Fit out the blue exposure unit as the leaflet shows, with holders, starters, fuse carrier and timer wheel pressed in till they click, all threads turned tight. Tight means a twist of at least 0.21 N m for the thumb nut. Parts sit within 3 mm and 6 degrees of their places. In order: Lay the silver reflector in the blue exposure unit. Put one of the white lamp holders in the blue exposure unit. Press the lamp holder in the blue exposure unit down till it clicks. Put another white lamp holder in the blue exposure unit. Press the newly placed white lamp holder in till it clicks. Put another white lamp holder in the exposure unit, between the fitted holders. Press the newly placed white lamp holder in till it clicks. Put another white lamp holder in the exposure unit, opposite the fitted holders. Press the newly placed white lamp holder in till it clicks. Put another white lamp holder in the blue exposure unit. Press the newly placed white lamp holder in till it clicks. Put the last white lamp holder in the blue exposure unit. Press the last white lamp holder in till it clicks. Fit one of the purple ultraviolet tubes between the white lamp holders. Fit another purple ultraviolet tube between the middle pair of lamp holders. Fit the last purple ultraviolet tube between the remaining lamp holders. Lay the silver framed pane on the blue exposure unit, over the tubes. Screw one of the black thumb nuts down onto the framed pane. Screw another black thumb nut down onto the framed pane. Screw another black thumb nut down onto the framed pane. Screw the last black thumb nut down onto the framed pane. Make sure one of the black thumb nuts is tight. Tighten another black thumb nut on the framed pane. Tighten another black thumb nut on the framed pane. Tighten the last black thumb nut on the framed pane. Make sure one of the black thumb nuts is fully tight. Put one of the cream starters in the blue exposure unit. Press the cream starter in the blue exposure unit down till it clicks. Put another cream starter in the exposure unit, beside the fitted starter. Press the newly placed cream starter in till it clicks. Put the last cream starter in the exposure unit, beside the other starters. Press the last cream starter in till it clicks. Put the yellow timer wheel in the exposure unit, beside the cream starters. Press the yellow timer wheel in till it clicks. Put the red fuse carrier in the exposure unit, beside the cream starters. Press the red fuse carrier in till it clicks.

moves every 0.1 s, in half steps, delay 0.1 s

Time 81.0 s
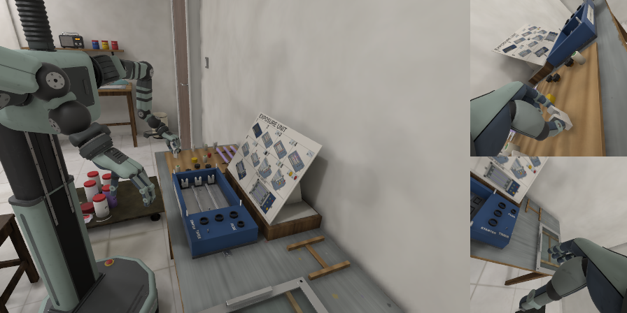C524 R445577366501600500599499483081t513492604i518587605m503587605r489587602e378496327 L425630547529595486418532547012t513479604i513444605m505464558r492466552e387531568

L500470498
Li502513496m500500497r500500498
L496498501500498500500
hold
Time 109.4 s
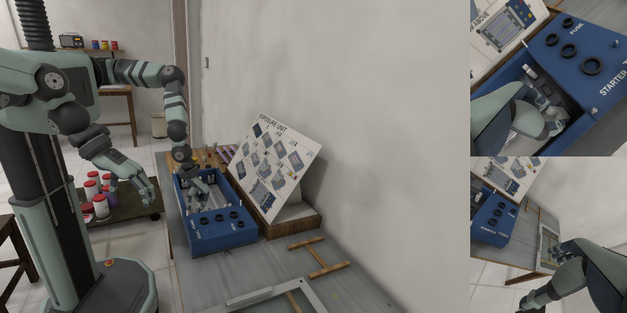C524 R445577366502600501599499483081t513492604i518587605m503587605r489587602e378496327 L471629423474591466411464473012t513478604i512445605m506463553r492464547e444527477

L508496498513504487500
L507498496
L501500498
L497504503
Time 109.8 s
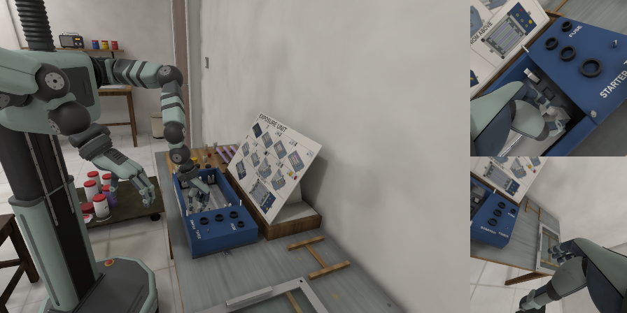C524 R445578365501600501599499483081t513492604i518587605m503587605r489587602e378496327 L472629422479594472408471472012t513479604i512445605m506463553r492464547e443527473

L497504505
L502502510
L503502512501500498500
L496502507506498488500
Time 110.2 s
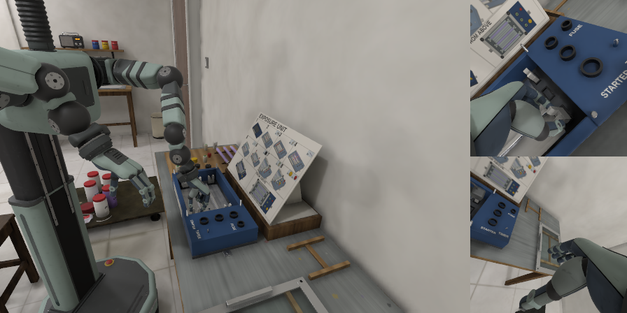C524 R445577366502600500599499484081t513492604i518587605m503587605r489587602e378496327 L473630423479594472408471472012t513479604i512445605m506463553r492464547e443528473

L490502502510498481500
L495500497518498490500
L501500494526500504500
L502500489529500510500
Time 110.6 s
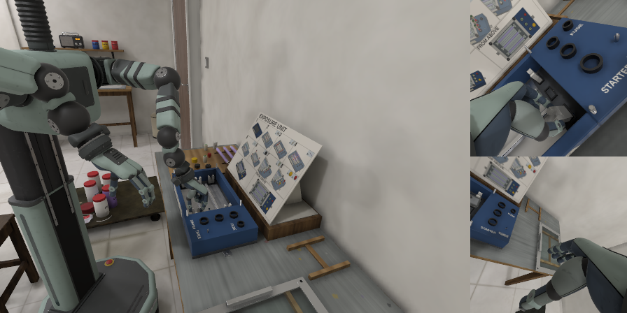C524 R445577366502600501599499483081t513492604i518587605m503587605r489587602e378496327 L472630423487597480407481470012t513479604i513445605m506463553r492464547e441529468

L502500489529500510500e465536438
L500502492518500506500e474534461
L499502494e488524482
Le494510493
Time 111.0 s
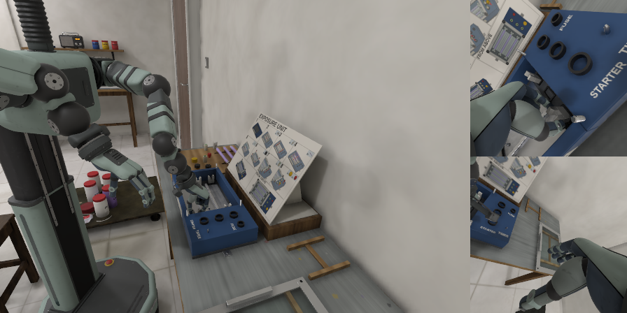C524 R445578365501600501599499483081t513492604i518587605m503587605r489587602e378496327 L472631421480598498408481466012t513479604i513445605m506463553r492464547e435534457

hold
hold
hold
Lt501485496i502515495
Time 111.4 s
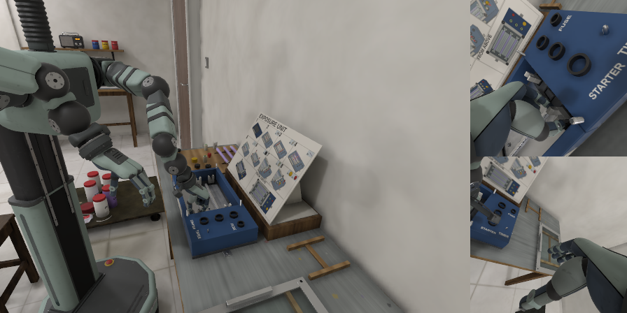C524 R445577366502600500599499484081t513492604i518587605m503587605r489587602e378496327 L472631421480598498408481466012t513479604i513445605m506463553r492464547e434535456

Lt501495499i501505499
Lt500501500i500499500
hold
Lt500501500i500499500
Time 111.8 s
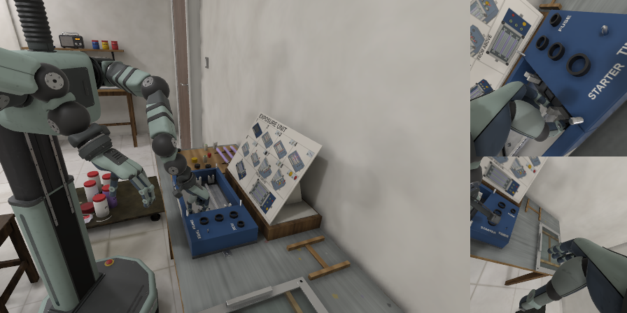C524 R445577366502600501599499483081t513492604i518587605m503587605r489587602e378496327 L472631421480598499408481466014t513480604i512444605m506463553r492464547e434535456

hold
Lt500503500i500497500
Lt500503500
Lt500504500
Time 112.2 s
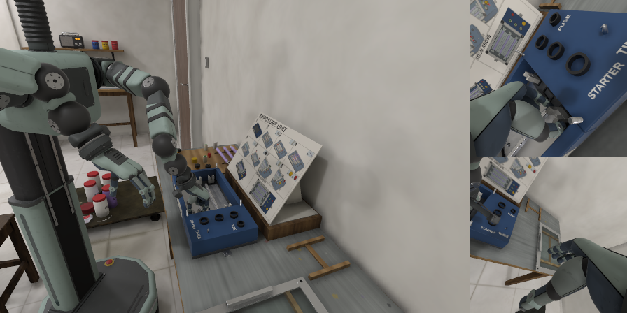C524 R445577366501600501599499484081t513492604i518587605m503587605r489587602e378496327 L472631421480598498408481466016t513481604i512442605m506463553r492464547e434535456

hold
Lt500504500
L497490503
L497480503500500498500t500504500
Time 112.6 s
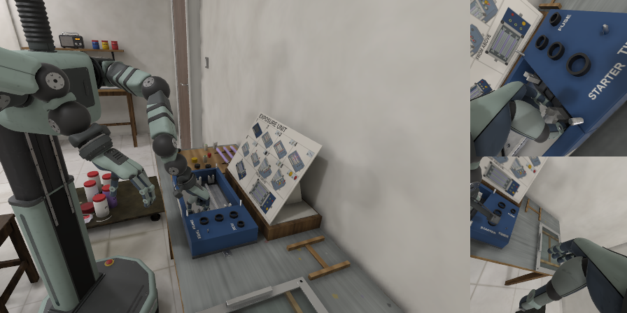C524 R445577366501600501599499484081t513492604i518587605m503587605r489587602e377496327 L473631421480598498408481466018t513482604i512440605m506463553r492464547e434535456

L492474502502500489500t500504500e503490503
L492474502503500479500t500501500m500500501r500500501e500494502
L494484501t500499500i500499500m500500502r500501502
L497494503501500494500
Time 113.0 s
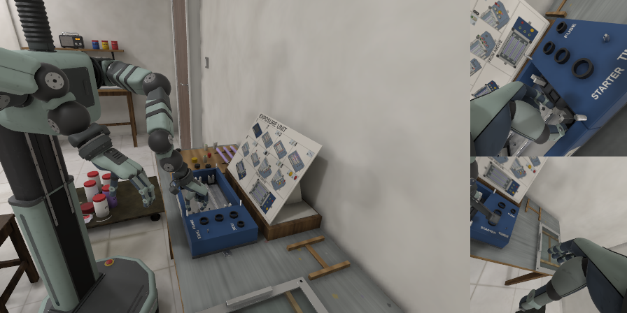C524 R445577366502600501599499483081t513492604i518587605m503587605r489587602e377496327 L472627421488599499407489466020t513484604i512440605m506463553r492464547e435532457

L499498502500500498500
L499500502t500499500m500501502r500500502
L499500502500500498500i500502500m500501508r500501506
L497500503501498487500t500496501i500506500r500501506
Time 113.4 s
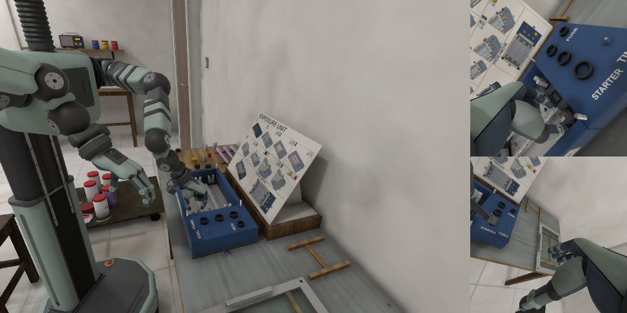C524 R445577366502600501599499483081t513492604i518587605m503587605r489587602e378496327 L472626420491600499406491466020t513483604i512439605m506463555r492465549e435532457

L495500503503498479500t500493501i501509500
L495500503503500485500t499490501i500506500
Lt500495500i501506500
Lt500495500
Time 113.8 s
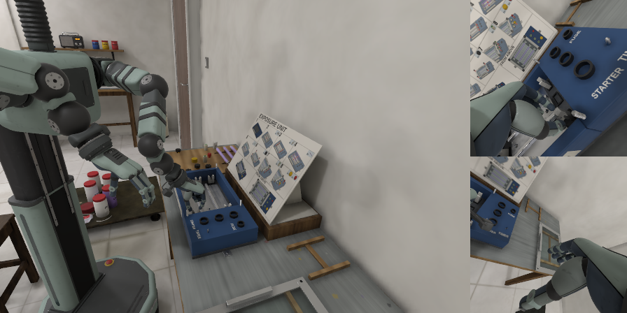C524 R445577365502600501599499484081t513492604i518587605m503587605r489587602e377496327 L472626421501600501406501465010t513478605i513446605m506464563r492466555e433533455

Lt501495499i501505499m500500499
Lt501485495i502513495m500500498r500500498
Lt500499500i500501500m499500500r500500501
L496500501t499502501i499497501r500500501
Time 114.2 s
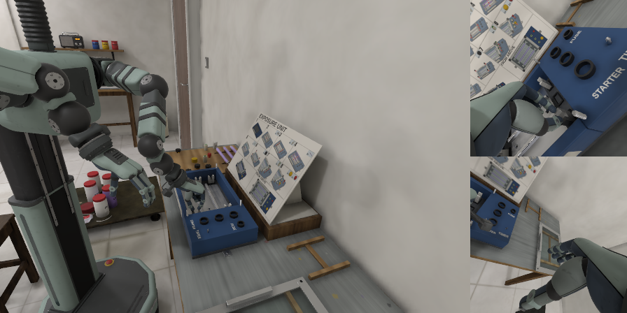C524 R445577366501600501599499484081t513492604i518587605m503587605r489587602e378496327 L472626421501600501406501465000t513470604i514453604m506464562r492466555e433533455

L496504501m500500501r500500501
L499510502i499496501
L499514502t500501500
L499520502
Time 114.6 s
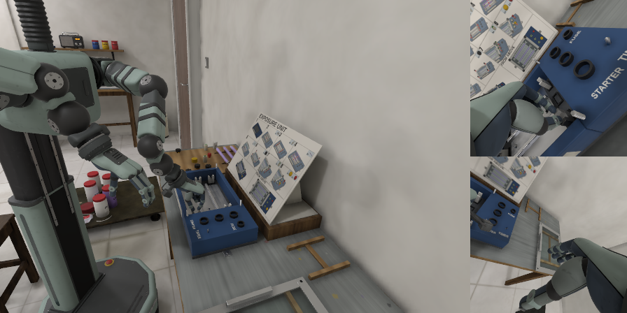C524 R444577366502600501599499484081t513492604i518587605m503587605r489587602e378496327 L472627421502600501406502465001t512471605i513451605m505464563r492466556e433534454

L499524504
L499524504
L497526505t502503501
hold
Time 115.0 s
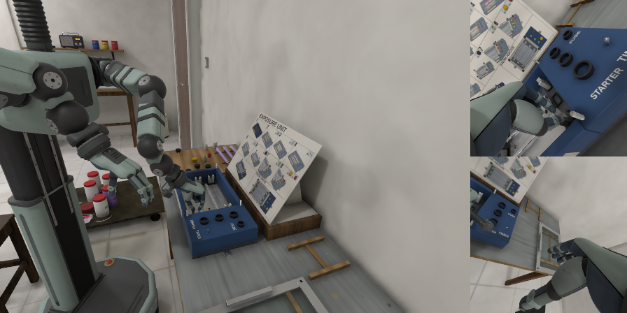C524 R444577366502600500599498483081t513492604i518587605m503587605r489587602e378496327 L472627420502600501406502465001t511470604i513450605m505464563r492466556e433534454

hold
L497516505t503508501i499493500
L499506502t503513501i499489500
L499490502t503519501i499484500
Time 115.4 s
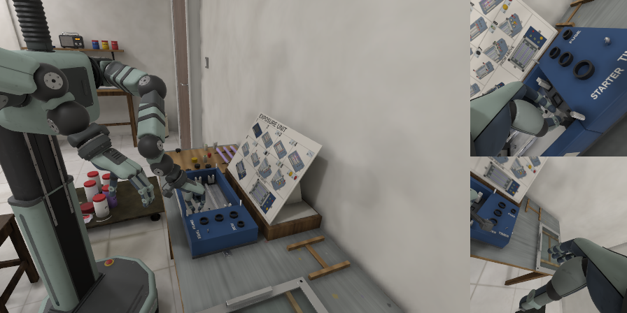C524 R444577366502600501599499484081t513492604i518587605m503587605r489587602e378496327 L472627421501600501406501465002t512471603i513448605m505464563r492466556e433534454

L496476507t504522501i500488500
L496466534500496498500t500511500i500495500
L494468561500494498500t498501500
L498480589500492500500t498496500e538474565
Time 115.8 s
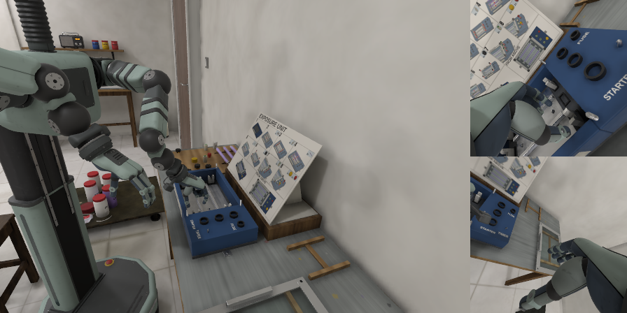C524 R445577365502600501599499484081t513492604i518587605m503587605r489587602e377496327 L472622425501600501407502464029t514490604i512435605m505464563r492466556e435530457

Re502500500 L500492605500490500500t499496500i500501500e532474568
L501496609500490500500e525470562
L500496607500490500500e520472569
L498496607500490500500
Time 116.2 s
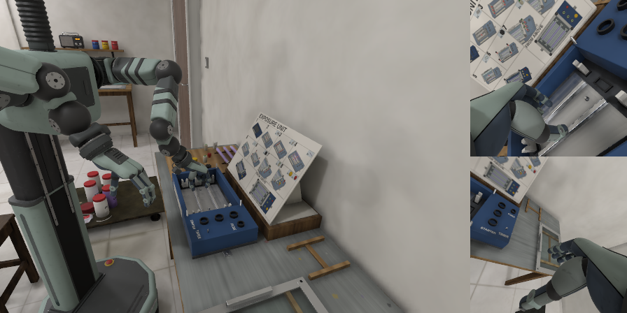C524 R445577366501600500599499484081t513492604i518587605m503587605r489587602e378496327 L472620447502600500410502457024t513486604i512436605m505464563r492466556e442523471

L497496610500490500500
L497498612500490502500
L499498611500490502500
L501498611500490500500
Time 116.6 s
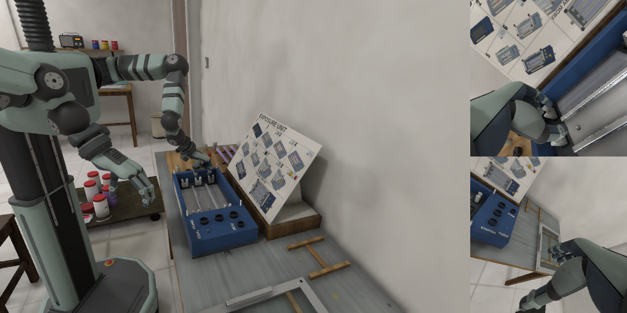C524 R445577366502600501599499483081t513492604i518587605m503587605r489587602e377496327 L472620471501600501413501451024t513486604i512436605m505464563r492466556e445518489

L500498605500490500500
L496498587500490502500
L491500568500492502500
L493500559502494501500e491500549
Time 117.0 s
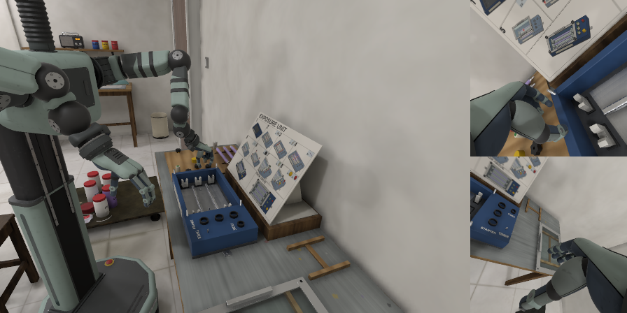C524 R445577366501600500599499483081t513492604i518587605m503587605r489587602e377496327 L472620492500600501417500444024t513486604i512436605m505464563r492466556e444515506

L493500559503494503500
L496500579500492502500
L498498597498492500500
L498496605498492500500
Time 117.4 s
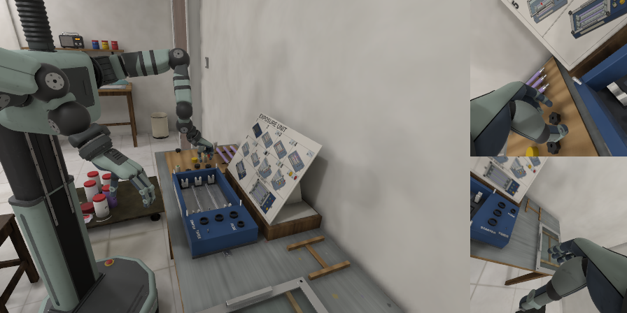C524 R445578366501600501599499483081t513492604i518587605m503587605r489587602e377496327 L471620508499600502420500440024t513486604i512436605m505464563r492466556e441514518

L499496609500490498500
L502494608501490496500
L506492607501490496500
L504494608499490496500e446502568
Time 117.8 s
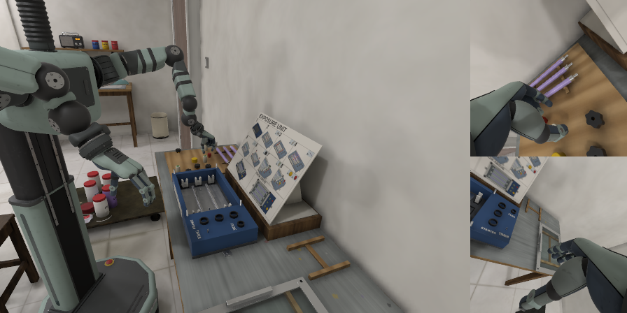C524 R445577366502600500599499484081t513492604i518587605m503587605r489587602e377496327 L471619532500600502425501434024t513486604i512436605m505464563r492466556e432511536

L500496607500490498500e448506559
L498496607500490500500e454508548
L499494609500490500500
L498496607500490500500
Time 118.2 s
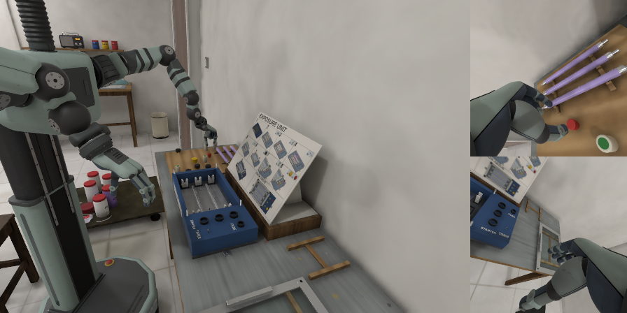C524 R445577366501600500599499484081t513492604i518587605m503587605r489587602e377496327 L472618556500600501430501428024t513486604i512436605m505464562r492466556e420512550

L498496607502488500500
L498498605502488500500
L499506601500490498500
L498528581500492498500
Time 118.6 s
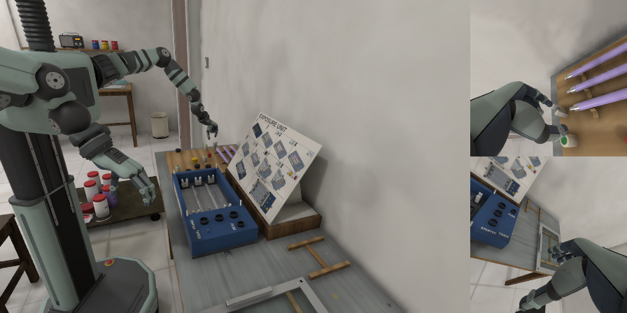C524 R445577366501600500599499484081t513492604i518587605m503587605r489587602e377496327 L472618580500600502437501423024t513486604i512436605m505464563r492466556e414514556

L497542556502494500500
L498528527502496500500
hold
hold
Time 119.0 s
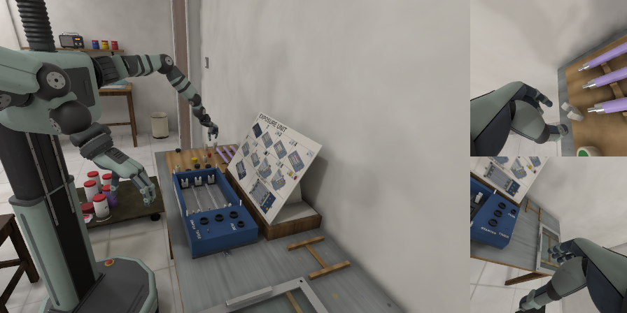C524 R445577366501600500599499484081t513492604i518587605m503587605r489587602e377496327 L472625591500600502440502420024t513486604i512436605m505464563r492466556e416521555

L495498497
hold
hold
hold
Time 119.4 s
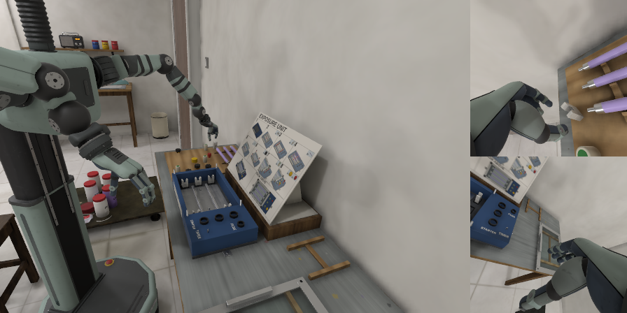C524 R445577366502600500599499483081t513492604i518587605m503587605r489587602e377496327 L472625591501600502440502420024t513486604i512436605m505464563r492466556e416521555

hold
L497496497
L497494497
hold
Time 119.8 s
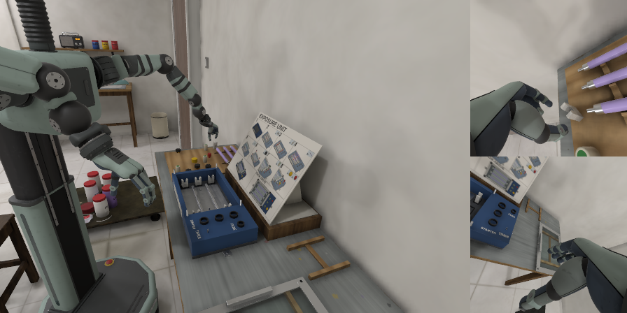C524 R445577366501600500599499483081t513492604i518587605m503587605r489587602e377496327 L472625591500600502440502420024t513486604i512436605m505464562r492466556e416521555

hold
L511508493
L520522489
L514530491498500500500
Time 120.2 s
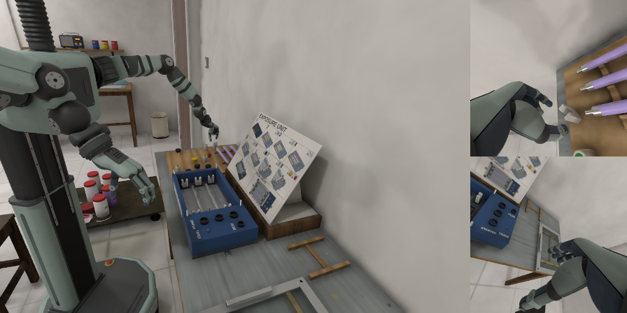C524 R445577366502600500599499483081t513492604i518587605m503587605r489587602e377496327 L474626590501600502440502420024t513486604i512436605m505464562r492466556e417522554

L505528495
L499516496
hold
hold
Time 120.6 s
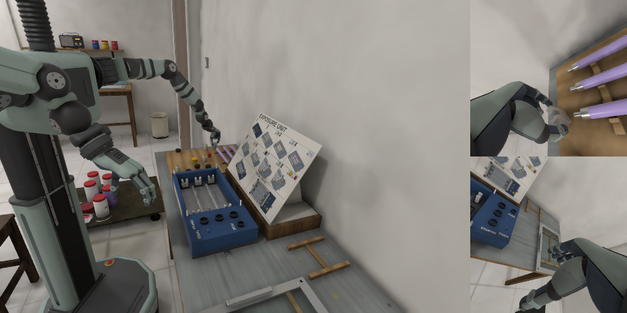C524 R445577366501600500599499484081t513492604i518587605m503587605r489587602e377496327 L475632589500600501440501420024t513486604i512436605m505464562r492466556e421527551

hold
Lt499499500i500502500
L500500500t499496500i500505500
Lt500496500i500505500
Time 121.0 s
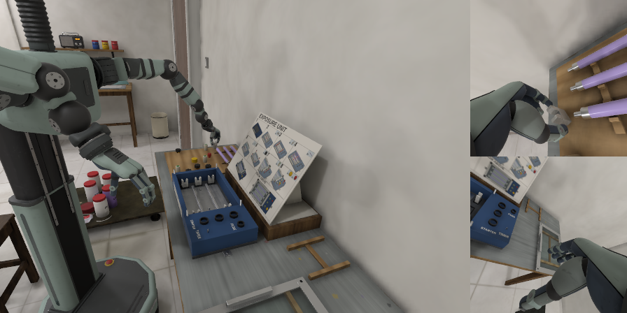C524 R445577366501600500599499483081t513492604i518587605m503587605r489587602e377496327 L475631589500600501440501420023t513486604i512437605m505464562r492466556e421527551

Lt500496500i500505500
L498496499t500496500i500505500
Lt500496500i500505500
Lt500496500i500505500
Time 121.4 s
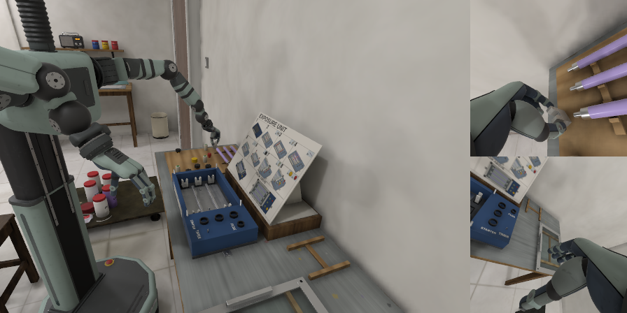C524 R445577366501600500599499484081t513492604i518587605m503587605r489587602e377496327 L475632589500600501440501420016t512481604i513442605m505464562r492466556e421527551

Lt500496500i500506500
Lt500497499i500504499
L498496499t501492498i502509497m500500498r500500498
L498492499t501487497i502513496m500500497
L498482500t501487497i502512496r500500497
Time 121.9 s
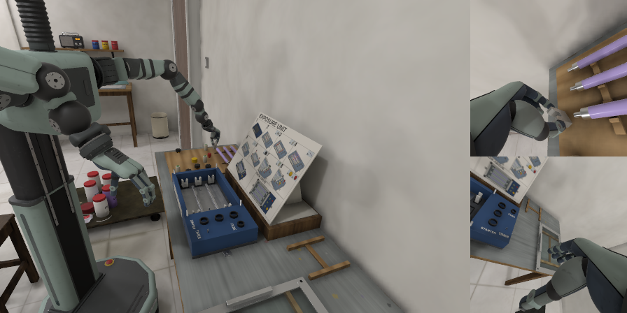C524 R445577366501600500599499483081t513492604i518587605m503587605r489587602e377496327 L475631589500600501440501420013t513480604i513445605m505464562r492466555e421527551

L496466501t501486497m500500497
L496454499m500500497r500500498
L497468497r500500498
L498488499
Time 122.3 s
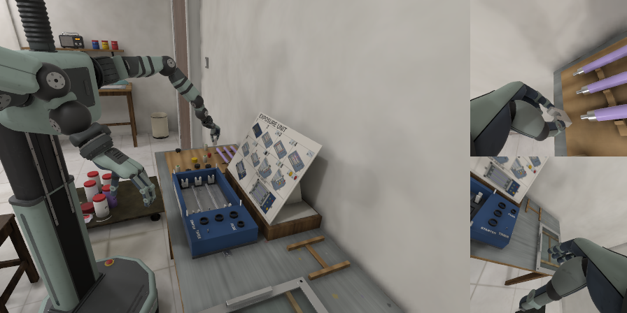C524 R445577366501600500599499484081t513492604i518587605m503587605r489587602e377496327 L475625589500600501440501420012t513479604i513446605m506464558r492466552e418522553

Li502513497m500500497r500500498
hold
L498496492t501485496i502515495r500500498
L494486454501504498500t502481494i503519493m500499498r500499498
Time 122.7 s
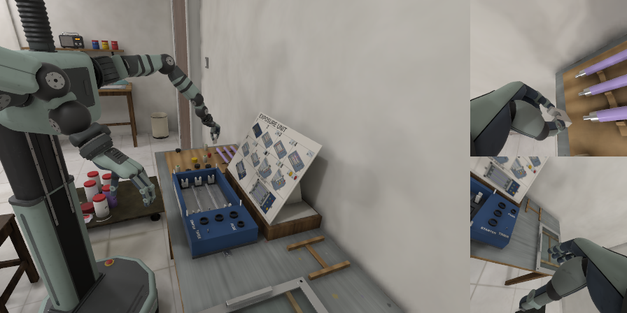C524 R445577366501600500599499483081t513492604i518587605m503587605r489587602e377496327 L475624589500600501440501420012t513479604i513445606m506463555r492466550e418521553

L490476414499508496500t502480494e485470508
L488472396499510494500t502478493i504520492r500499498e485472508
L489472392499510494500m500499499
L490476396497510497500
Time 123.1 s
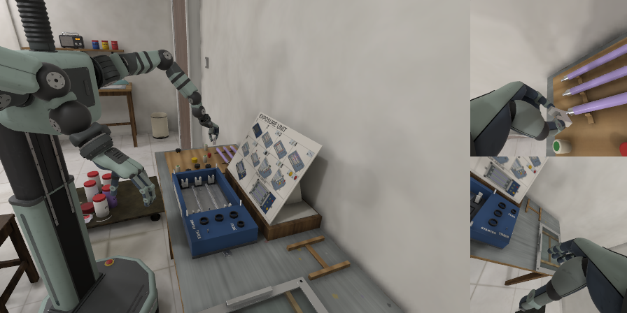C524 R445577366501600500599499484081t513492604i518587605m503587605r489587602e377496327 L474620573503600501436503423012t513479604i514446606m506463553r492465548e415516555

L492476395497510497500
L492474393497510497500
L490476396497510497500t505479494i500521492r500499500
L488480394498510499500e538488462
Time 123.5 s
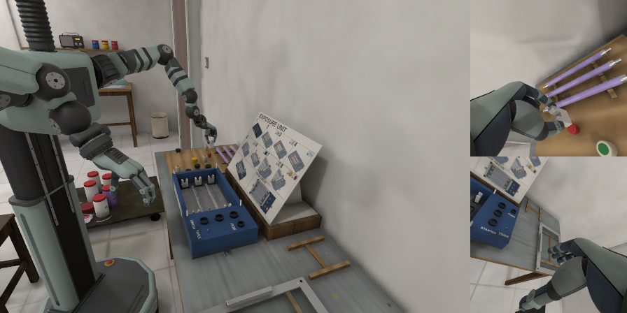C524 R445577366501600500599499483081t513492604i518587605m503587605r489587602e378496327 L473615550506600499430504428012t511478604i516446606m506462553r492465547e418510551

L488484394498510500500e544488453
L494486393498510500500e553492438
L500490393498510499500
L504494394497510497500
